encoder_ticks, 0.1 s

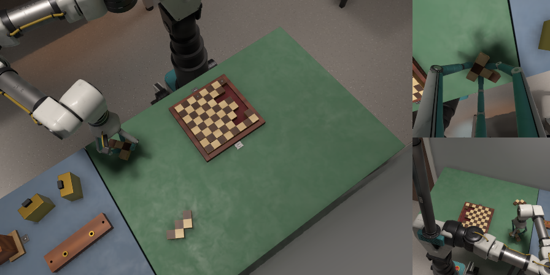R joints 90 104 -87 124 -91 86 -19, 315 -436 60, 0 0 -100, -78 -63 0, 31, tips 0 -29 200, 16 9 200, -17 9 201. Torso joints 261. Base. Camera 796 -373 961, -35 17 -92, 57 82 -7
3072,3235,1060,3460,1013,3029,1831,31,0,-29,200,16,9,200,-17,9,201,261,0,0,2048

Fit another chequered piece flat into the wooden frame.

3074,3161,1071,3526,1010,3044,1883,17,0,-21,198,-6,3,192,5,1,193,258,0,0,2048
